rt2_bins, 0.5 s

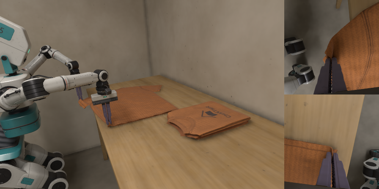R 489 -407 827, 0 0 -100, -100 10 0, 4. L 425 104 832, 0 0 -100, 99 -11 0, 3. Base. Camera 274 -1347 1284, 40 86 -32, 89 -45 -10

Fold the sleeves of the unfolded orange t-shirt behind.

0 94 131 128 128 128 128 253 94 131 128 128 128 128 253 128 128 128
